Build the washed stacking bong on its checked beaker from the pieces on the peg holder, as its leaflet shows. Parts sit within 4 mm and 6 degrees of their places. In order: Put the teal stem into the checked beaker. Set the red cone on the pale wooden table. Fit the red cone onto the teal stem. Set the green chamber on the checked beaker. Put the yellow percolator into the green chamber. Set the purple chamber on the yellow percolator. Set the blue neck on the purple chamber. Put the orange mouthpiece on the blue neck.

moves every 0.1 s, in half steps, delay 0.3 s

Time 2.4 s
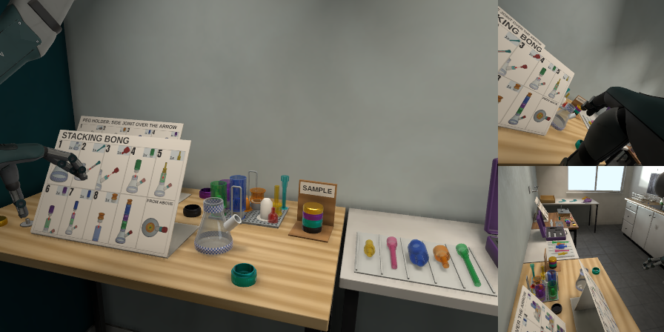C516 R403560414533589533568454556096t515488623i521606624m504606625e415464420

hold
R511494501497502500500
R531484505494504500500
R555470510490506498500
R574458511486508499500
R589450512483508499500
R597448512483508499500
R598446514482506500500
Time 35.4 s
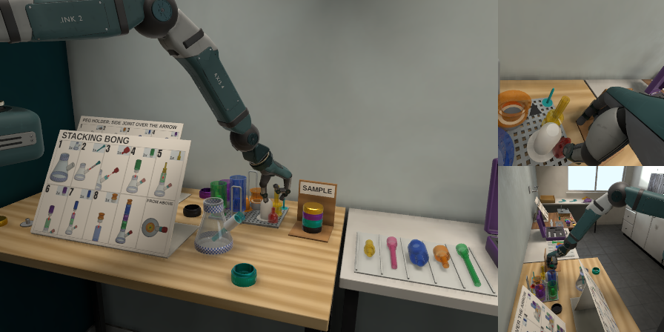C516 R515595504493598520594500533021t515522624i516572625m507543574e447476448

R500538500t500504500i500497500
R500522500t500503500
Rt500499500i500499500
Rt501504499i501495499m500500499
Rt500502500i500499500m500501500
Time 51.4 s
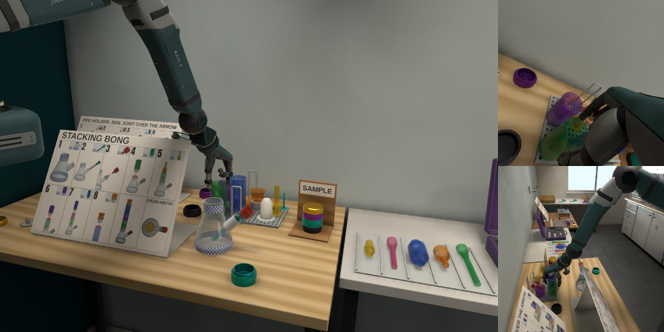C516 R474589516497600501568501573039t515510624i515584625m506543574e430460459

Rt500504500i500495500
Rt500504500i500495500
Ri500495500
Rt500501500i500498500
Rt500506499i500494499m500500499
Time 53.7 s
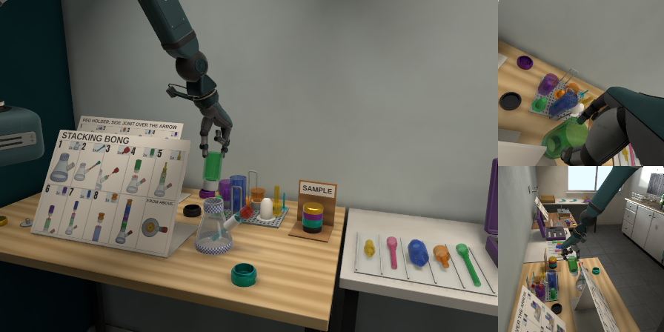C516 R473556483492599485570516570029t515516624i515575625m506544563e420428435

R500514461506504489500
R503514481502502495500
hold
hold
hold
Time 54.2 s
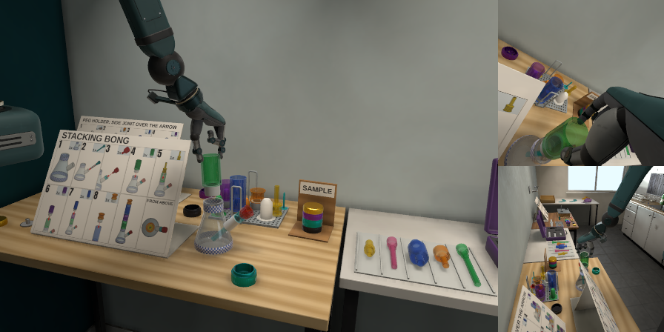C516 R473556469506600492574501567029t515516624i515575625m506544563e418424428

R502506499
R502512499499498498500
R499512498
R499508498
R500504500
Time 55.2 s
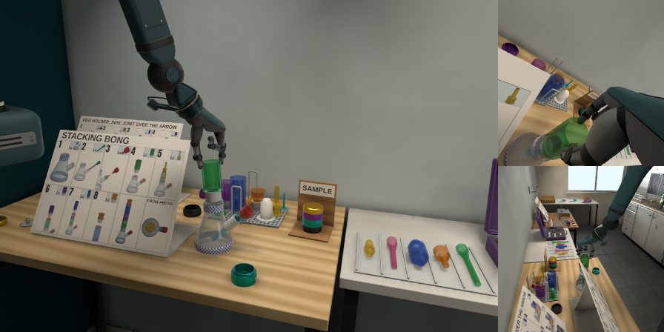C516 R473559469507599492573501568029t515516624i515575625m506544563e420426430

R505512496503508503500
R509514490509518507500
R511516486512524508500
R510516489512522508500
R509516490509518507500
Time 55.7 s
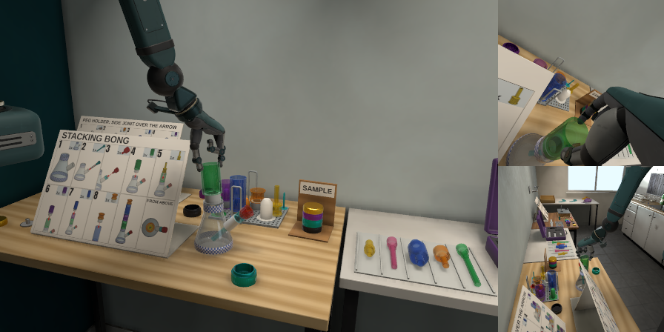C516 R473561469504600494577500564029t515516624i515575625m506544563e422427430

R506514493506514504500
R503508497
R501504497501502502500
hold
hold
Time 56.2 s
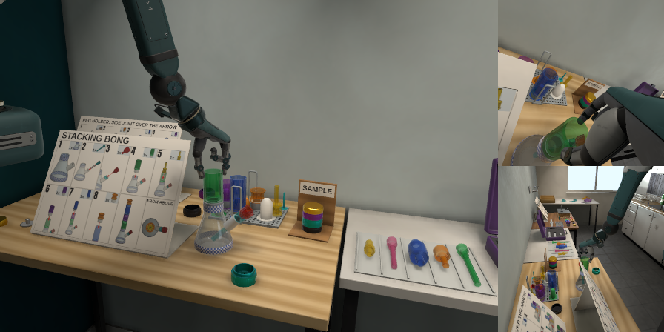C516 R474565467499600501585500552029t515516624i515575625m506544563e426430431

Rt501509499i500491498
R500498500t500503500i500497500
Rt500499500i500501500
Rt500497500i501503500
Rt500495500i501505500
Rt500493500i500509500m500499505
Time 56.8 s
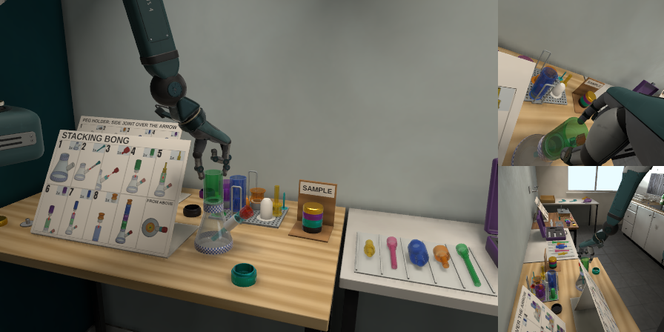C516 R474565467499600501585500552030t515515624i515576625m506544563e426430431

Rt500496500i500506500m500499507
Rm500499507
Rm500500506
R500498500
R500494500m500501503
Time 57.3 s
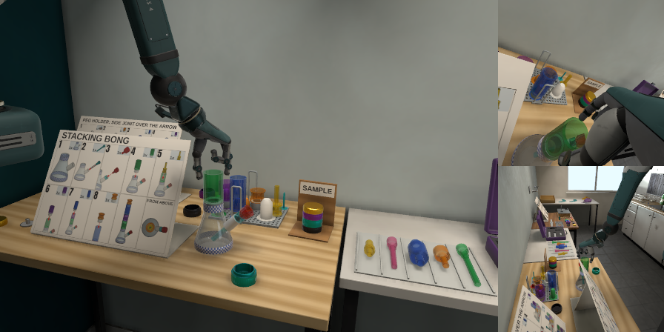C516 R474565467499600501585500552040t515509624i515584625m506543567e426430431

R503478503
R508464509
R530466535500496500500
R551482561499494498500
R567504578499492498500
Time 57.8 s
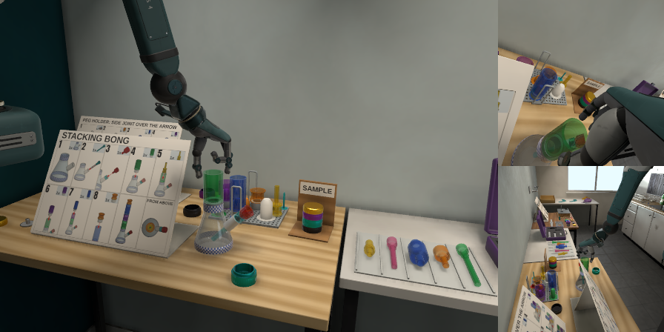C516 R475562467499600501585500552040t515509624i516584625m506544574e423428429

R570524581500494500500
R567540580500494500500
R565550579501494497500
R565554579501494497500
R567552578501496497500
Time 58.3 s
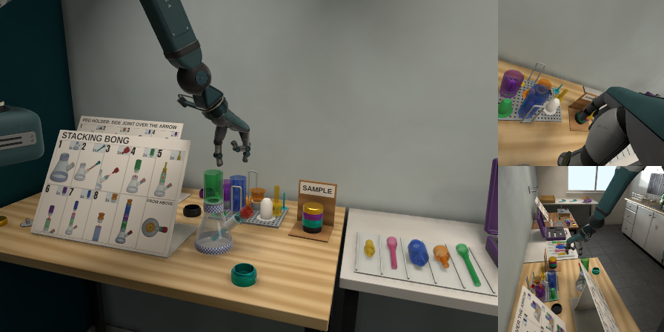C516 R489562483499600500583501556040t515509624i516584625m506544574e430437437

R567546580501496497500
R567540580501496497500
R567532578501496497500
R561526569501496497500
R541524550
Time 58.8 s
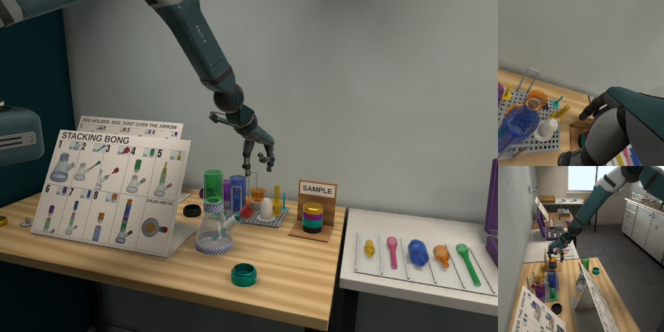C516 R507575504499600500580500560040t515509624i516584625m506544574e440459448

R523526527
R509518511
R503508503
hold
hold
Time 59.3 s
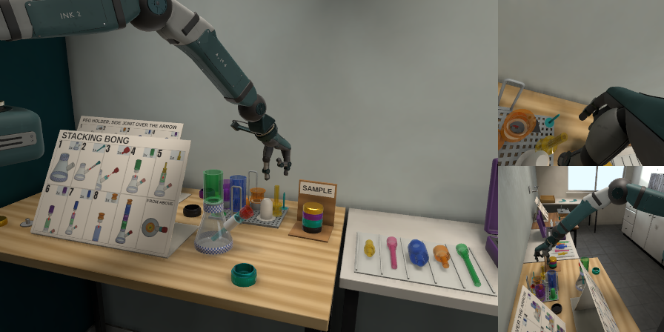C516 R518582516500600500578500562040t515509624i516584625m506544574e443475452

R498512501t500506500i500494500
R498524501t500512500i500488500
R498534501t500512500i500488500
R501532502t500510500i500488500
R500530500t500509500i500495500
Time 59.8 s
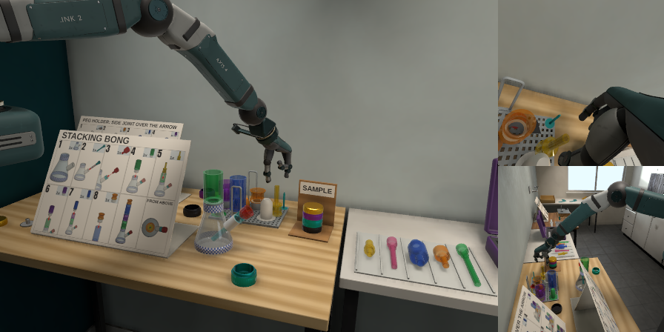C516 R518584517500600501578499562033t515514624i516579625m506544574e444477453

R500524500t500502500i500495500
R500514500t500502500
hold
Rt500505499i500494499m500500499
Rt500501500i500498500m500499500
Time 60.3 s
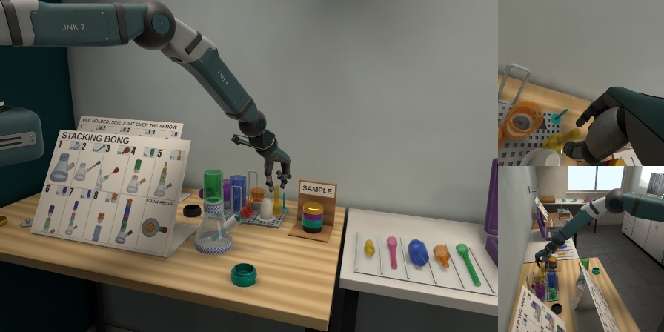C516 R518591517500600501578499562017t515524624i516568626m506544574e444482453

Rt500503500i500496500m500500501
Rt500503500i500497500m500500501
Rt500504500i500495500
Rt500504500i500495500
Rt500504500i500496500
Ri500495500
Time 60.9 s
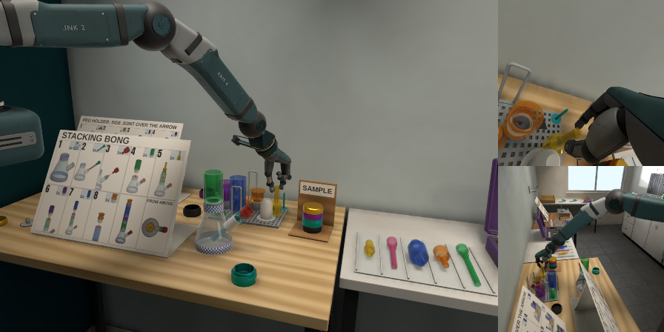C516 R518591517500600501578499562011t515528624i516563625m506544574e444483453

Rt500501500i500499500
Rt500503499i501496498m500500499
Rt500508498i501492497m500500497
Rt501511497i502489496
R500496500m500500497
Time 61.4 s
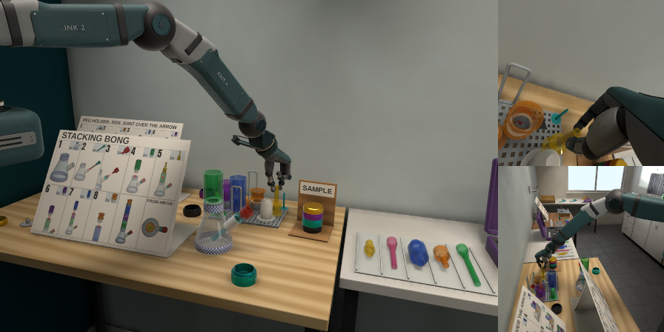C516 R518591517500600501578499562005t516531624i516558626m506544574e444482453

R501478497499498498500t501511497i502489497m500500497
R501456493498496496500m500500497
R506430484499494492500m500500497
R509412476499492487500m500500497
R512400468496490482500
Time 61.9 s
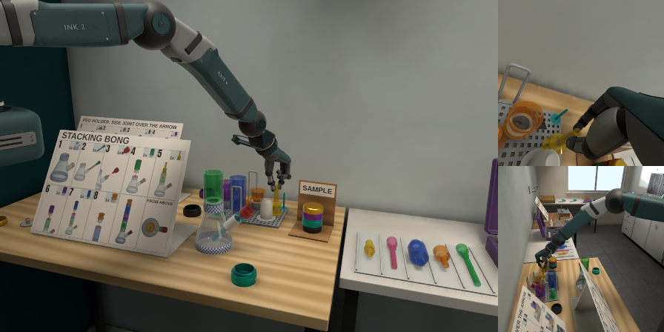C516 R518590517501600501578499562003t516532624i516557625m506544571e444481453

R512398462496488480500m500500497
R510398458496488480500
R506400458496490480500m500500497
R493404453495492485500
R476410445495494489500
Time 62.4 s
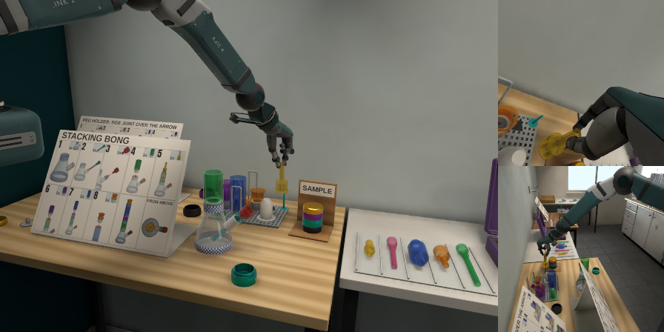C516 R521565509515599499571490569003t515532624i516556626m506544566e440457446

R456426439496498495500m500501499
R438444438496500502500
R423464438498504510500
R415480439498508516500
R411490441497510519500
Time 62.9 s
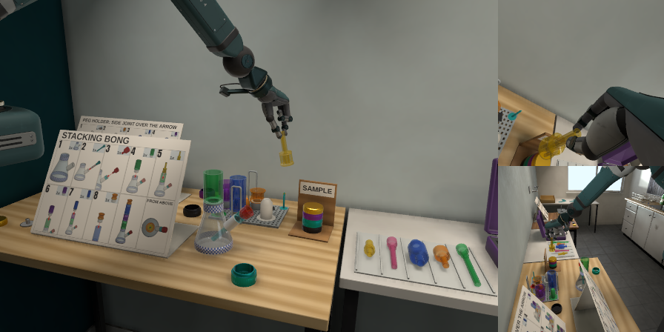C516 R515542496526596497566484573003t515532624i516556626m506545563e429435435

R409496441497510519500
R407496442497508519500
R408496444498506516500
R413494446496502511500
R425496452495498504500
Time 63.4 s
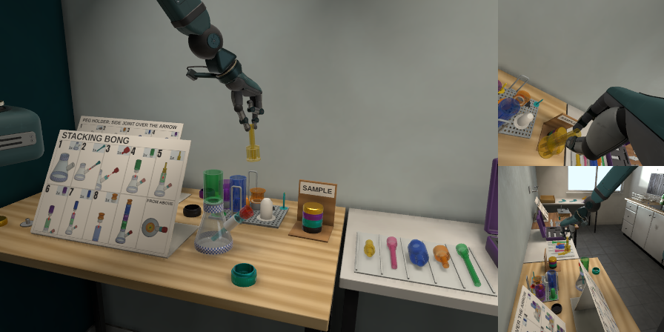C516 R492538480514599495572494569004t515532624i516556626m506545563e416422426

R448506466496496502500
R470518480
R488516492
R497508497
R499500498498500501500
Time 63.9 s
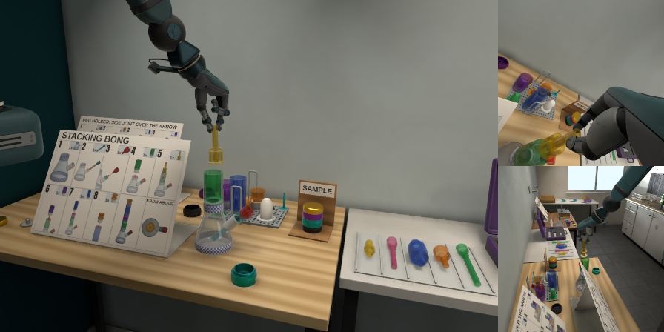C516 R474538469509599492572499569004t515532624i516556626m506545563e406416420

Rt502512497i501490496
R501500502
hold
R501504502501498497500
R503506501499496494500
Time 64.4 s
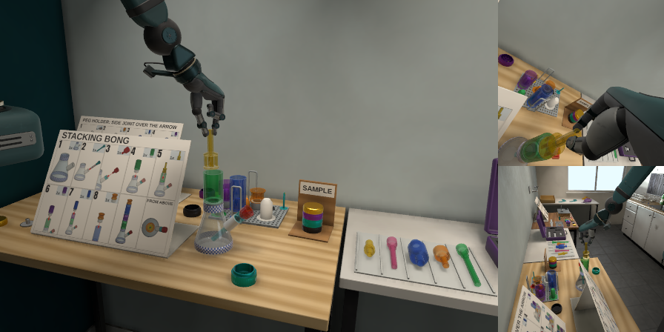C516 R473539468509599491572500569004t516532624i516556626m506545563e407416420

R503508501499496494500
R503506501
R501508502
R500508500
R500506500
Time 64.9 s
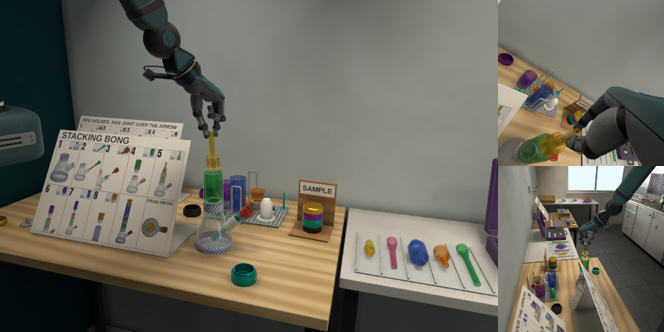C516 R473540468512599492571498571003t516533624i516557625m506545563e408417421

hold
R497500503500498500500
R494500507
R494504507500498500500
R498510501
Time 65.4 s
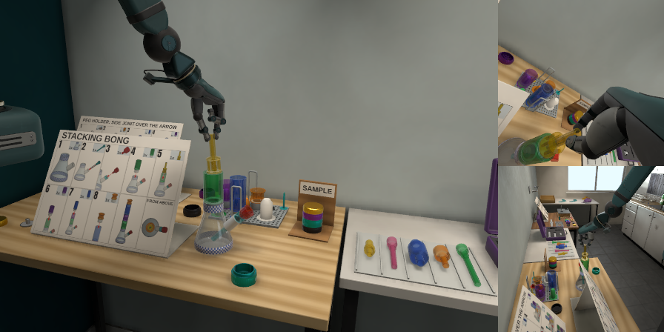C516 R474542469512599492570497571003t516533624i516557625m506545563e409417422

R505514496503508503500
R508514492509514505500
R509516492509518507500
R509518490509518507500
R509522492507516506500
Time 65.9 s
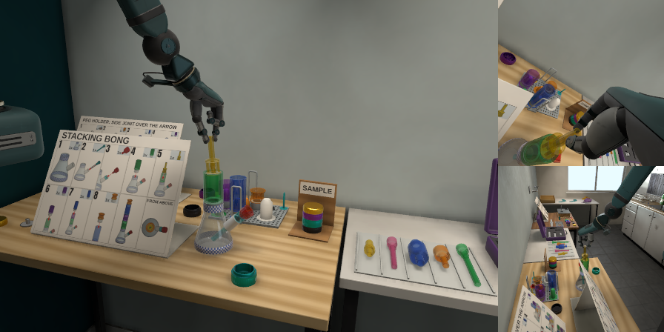C516 R473544469511599493572497569003t516533624i516557625m506545563e411419423

R506528493504510505500
R503532497
R500538500502502499500
R500538500t500511496
R500536500500500500500
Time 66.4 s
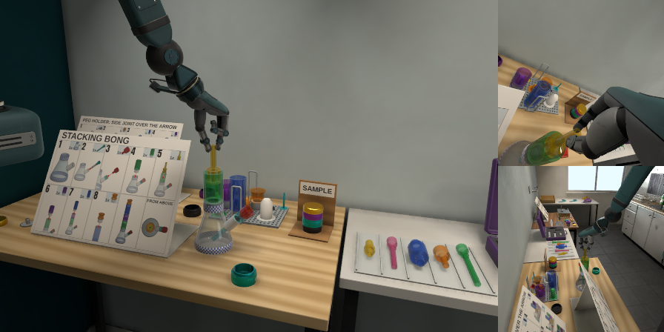C516 R475550467505600498580497559003t516533624i516557625m506545563e416422425

R500528500
R499520498
R500510500
hold
hold
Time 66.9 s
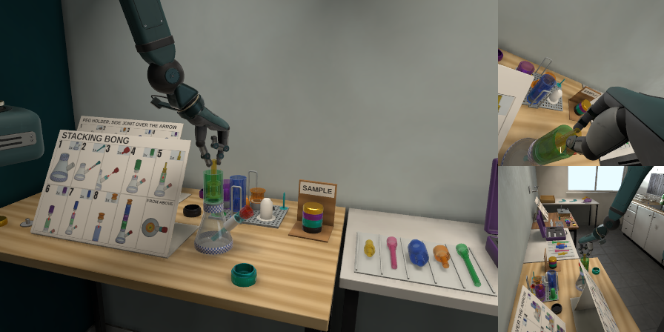C516 R475559467505600499581497559003t516533624i516557625m506545563e422427429

Rt500508498i501492497
Rt500503499i500497499
R500500500t500499500i500501500
Rt500497500i500503500
Rt500495500i499505500
Rt500482500i499520499m500498503
Rt500476500i499525500m500499504
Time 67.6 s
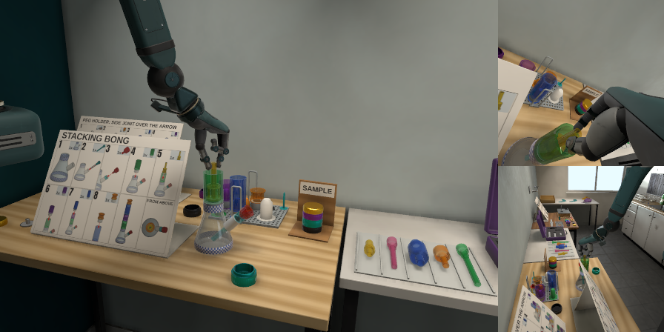C516 R475560467505600499581497559006t516531624i516558626m506545563e422427429

Rt500483500m500499508
Rt499493500m500499507
Rm500500506
hold
Rm500501502
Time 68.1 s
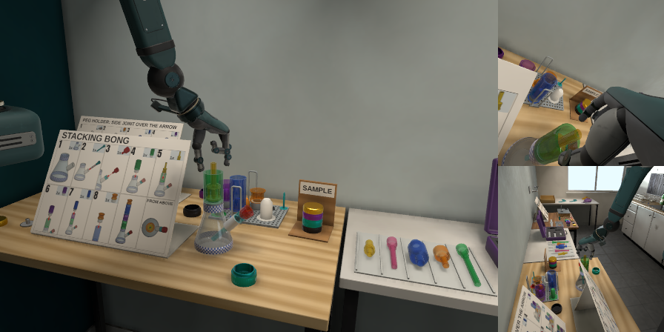C516 R475560467505600499581497559039t515509624i515584625m506543570e422427429

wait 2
R501496502
R501480506
R498466516501498502500
R500480546503496503500
R503506577504494505500
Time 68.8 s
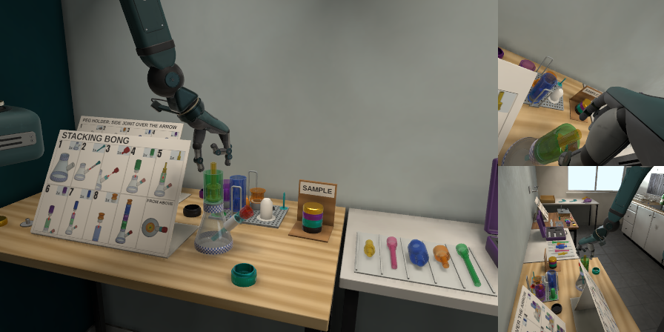C516 R475559468505600499581497559040t515510624i515584625m506544574e421426429

R507532597507494506500
R508544603507496506500
R505548602507496506500
R505548602507496506500
R506548604507498506500
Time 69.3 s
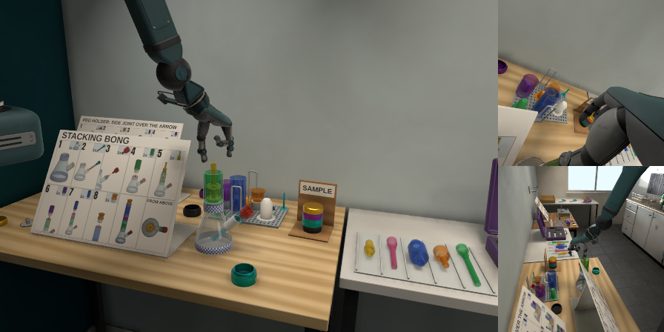C516 R476558482502600501579497562040t515510624i515584625m506544574e421429434

R506548604507498506500
R506548604507498506500
R507548602507500506500
R507548595505500507500
R504548583504500505500
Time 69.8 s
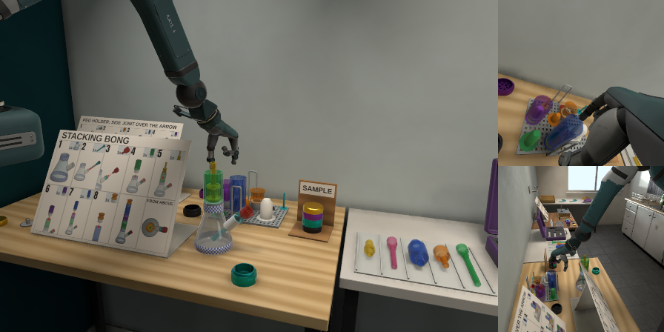C516 R478571508496600506577499564039t515510624i515584625m506544574e427444450

R502542556503500503500
R500536530
R501520513
R500508504
hold
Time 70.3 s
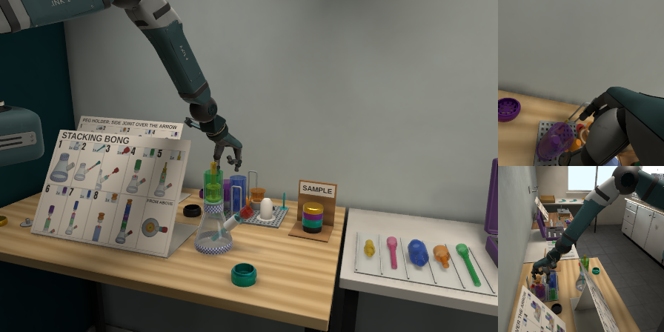C516 R479583530491599510577501564039t515510624i515584625m506544574e429462461

hold
R497518499
R498538501
R496546502500500500500
R498538501
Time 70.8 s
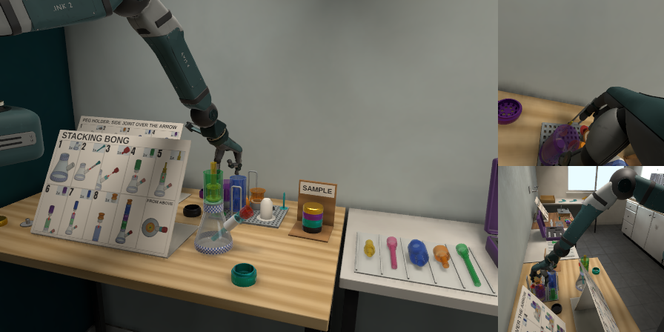C516 R479585532491599510577500564039t515510624i515584625m506544574e429465462

R498522501
hold
hold
hold
Rt500505500i500495500
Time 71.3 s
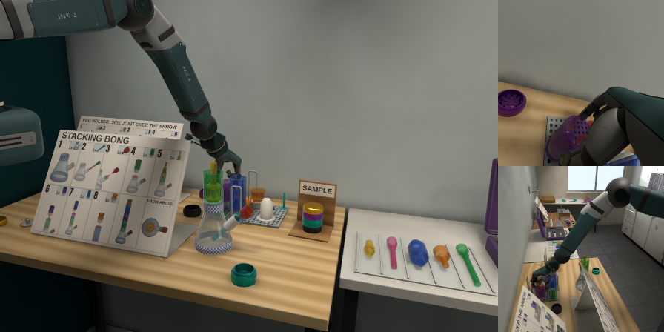C516 R479594532491599511576500564039t515510624i515584625m506544574e430472464

hold
Ri500495500
Rt500504500i500495500
Ri500495500
Rt500503500i500495500
Rt501501500i501498500
Rt501506499i501494499m500500498
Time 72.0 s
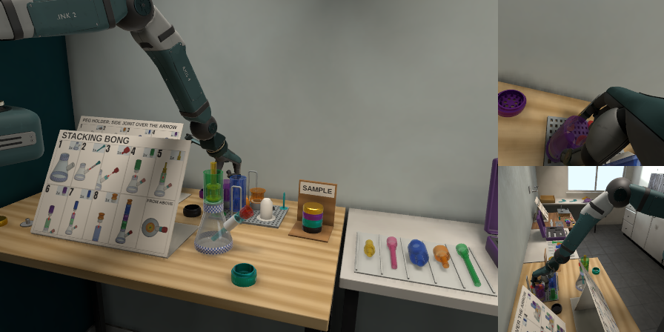C516 R479594532491599511576500564031t515515624i515578625m506544574e430472464

Rt501511498i501489498m500500497
Rt501512498i501489498m500500497
R500486500t501513498i501488498m500500497
R500464500m500500497
R500442500m500500497
R500428500m500500497
R499420494498500501500
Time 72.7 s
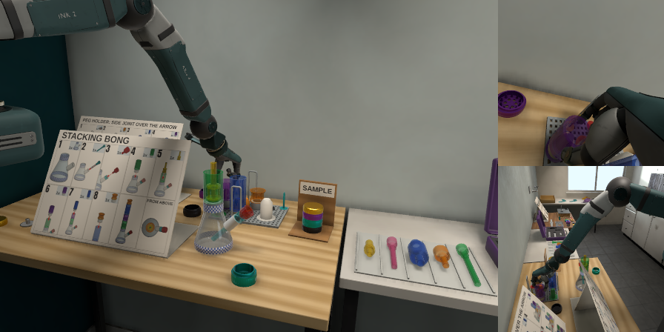C516 R479593532491599511576500564028t515516624i515576625m506544570e430471464

R500418485495500504500t500512499m500500497
R498420466488502507500
R499422442478502514500m500500497
R499424422474502516500
R497428414476502515500
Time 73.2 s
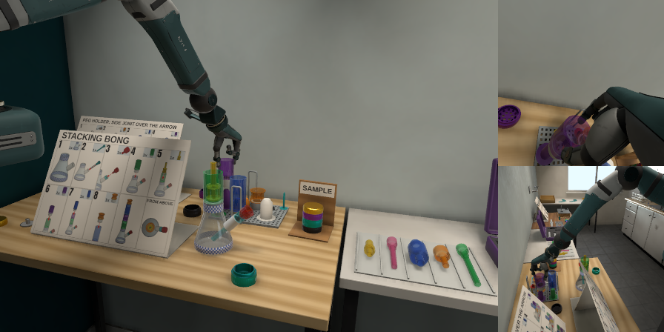C516 R479574530490599509577503564029t515516624i515576625m507544566e427457460

R497432408481504512500m500501499
R495434404486504508500
R495436399491504504500
R495438398496504500500
R494442396501506493500
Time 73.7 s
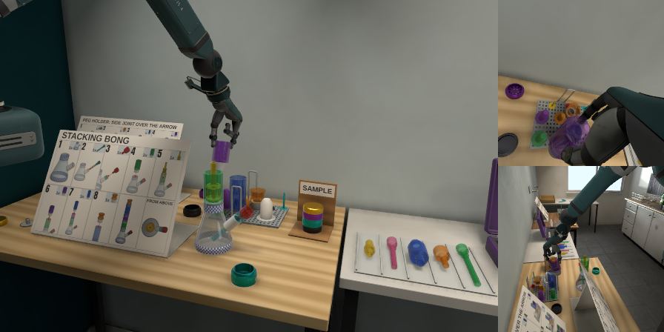C516 R477553506478597491577523559029t515516624i515576625m507545563e422436445

R493444394505506487500
R491450395509508481500
R492460401513508475500
R493478420512508477500
R496500445508506483500
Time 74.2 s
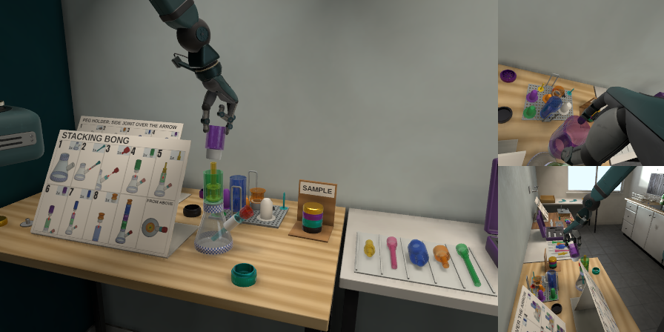C516 R475539480486599495582515556029t515516624i515576625m507545563e411420426

R500510470503502492500
hold
R503502497
R499500498500500500500
hold
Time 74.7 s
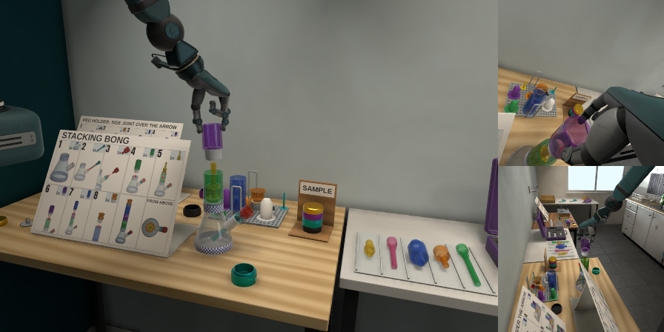C516 R474537468499600501585500553029t515516624i515576625m507545563e406416419

hold
R500508500
R501516502498498501500
R501522502
R500522500498498501500
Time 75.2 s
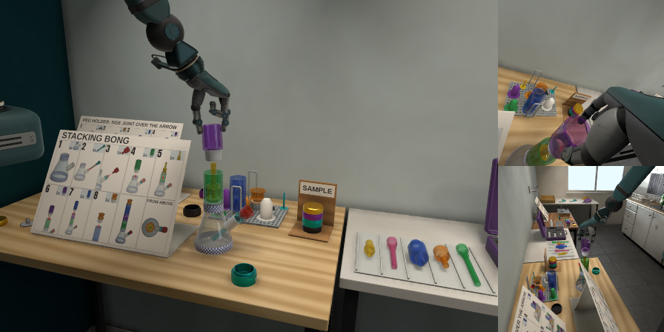C516 R474538468499600501585500553029t515516624i515576625m507545563e406416419

R499520498
R500518500
R500514500
R500510500
R500506500
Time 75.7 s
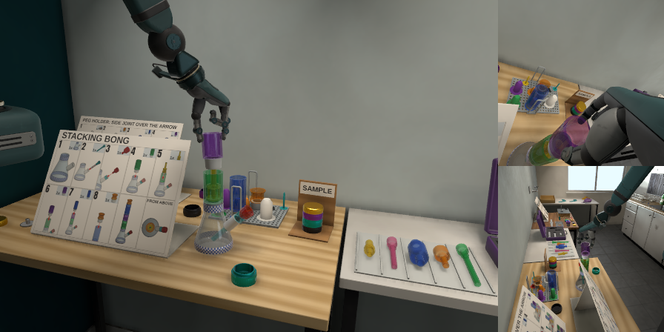C516 R474543468498600500584501554029t515516624i515576625m507545563e410418421

hold
R498500505500498500500
R494502507
R496506506
R498510501
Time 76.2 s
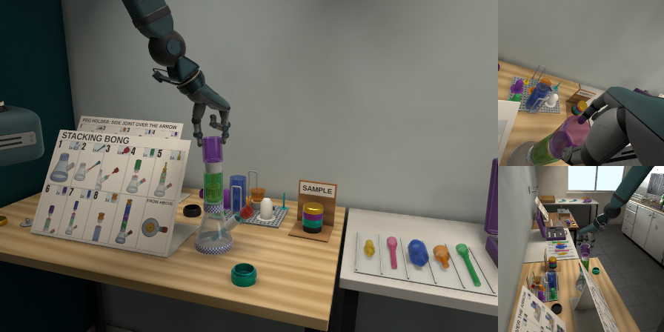C516 R474545468498600500584501554029t515516624i515576625m507545563e412419422

R502512495505508502500
R504514489511518504500
R508516488513522505500
R506516489511522506500
R505516491509518505500
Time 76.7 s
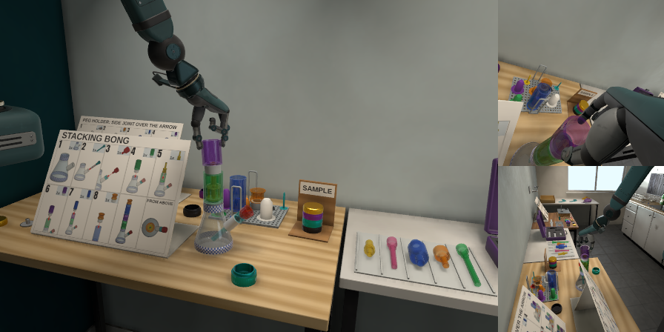C516 R473547468497600502586501551029t515516624i515576625m507545563e413420423

R503516492506512504500
hold
hold
R500500500500502500500
hold
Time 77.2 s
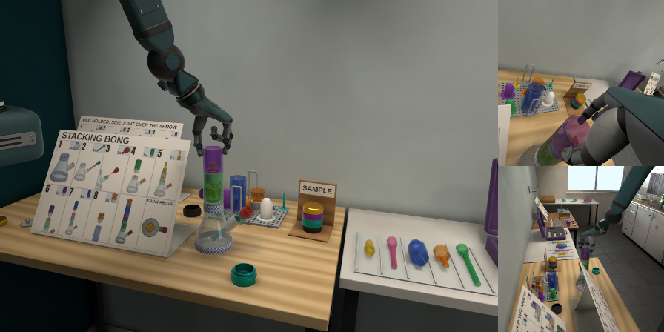C516 R474552467494599511593501538029t515516624i515576625m507545563e417422424

hold
R500500500500500500500t501509499i501491499
Rt500503500i500497500
R500498500t500499500i500501500
Rt500497500i500503500
Rt500495500i500505500
Rt500493500i500508500m500499505
Rt500495500i500505500m500500506
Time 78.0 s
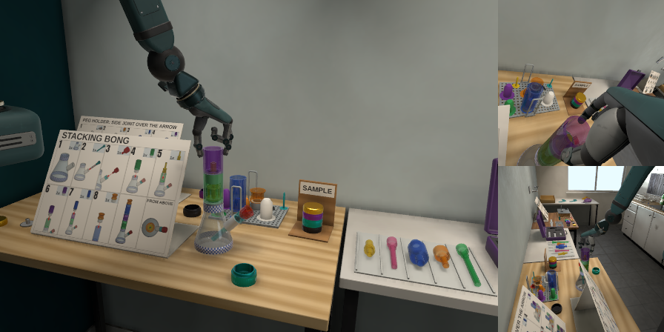C516 R474552467494599512593501537031t514515625i515577625m507545563e417422424

Rm500500506
Rt501500500m500500506
Rm500499505
R500496500m500499504
R499480503
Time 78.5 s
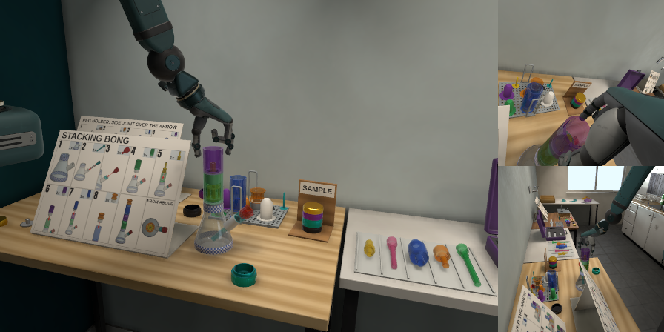C516 R475552467494599512593501537041t515509625i515584625m507544570e417422424

R498468510499498503500
R494488537496496511500
R492520567494494520500
R502546589491494524500
R513554595493498523500
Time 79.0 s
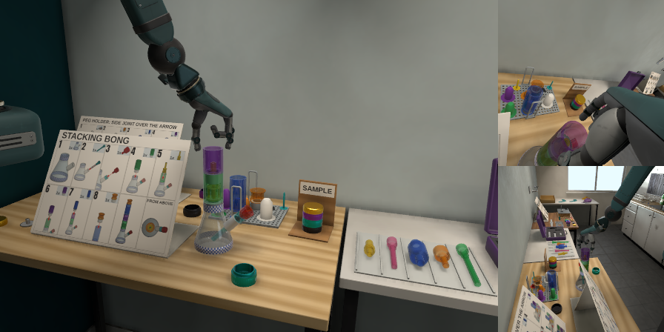C516 R474548469491599511592504538040t515509625i515584625m507543574e414420424

R530552589498504516500
R545546583505508507500
R550546581515508494500
R548550580521506484500
R538552573524502481500
